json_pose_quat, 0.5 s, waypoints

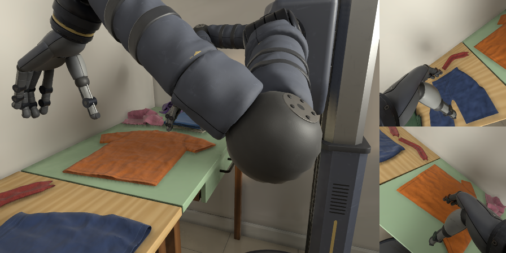R 350 13 914, -6 16 -99, 99 14 -4, 96, tips 15 -12 123, 21 106 124, 4 106 125, -13 107 122, -28 104 102. L 394 467 1089, 0 0 -100, -100 0 0, 96, tips 15 12 123, 21 -106 124, 4 -106 125, -13 -107 122, -28 -104 102. Base. Camera 35 823 1201, 33 -89 -31, -94 -34 -4
{"right": {"position": [0.350, 0.013, 0.914], "rotation": [0.076, -0.656, -0.750, -0.040], "gripper": 0.096, "thumb": [0.015, -0.012, 0.123], "index": [0.021, 0.106, 0.124], "middle": [0.004, 0.106, 0.125], "ring": [-0.013, 0.107, 0.122], "little": [-0.028, 0.104, 0.102]}, "left": {"position": [0.394, 0.467, 1.089], "rotation": [0.000, 0.707, -0.708, 0.000], "gripper": 0.096, "thumb": [0.015, 0.012, 0.123], "index": [0.021, -0.106, 0.124], "middle": [0.004, -0.106, 0.125], "ring": [-0.013, -0.107, 0.122], "little": [-0.028, -0.104, 0.102]}, "base": [0.000, 0.000, 0.000]}

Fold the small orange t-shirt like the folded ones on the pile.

{"right": {"position": [0.330, -0.092, 0.902], "rotation": [0.000, -0.827, -0.562, -0.001]}, "left": {"position": [0.396, 0.464, 1.081], "rotation": [0.005, 0.711, -0.703, -0.004]}}
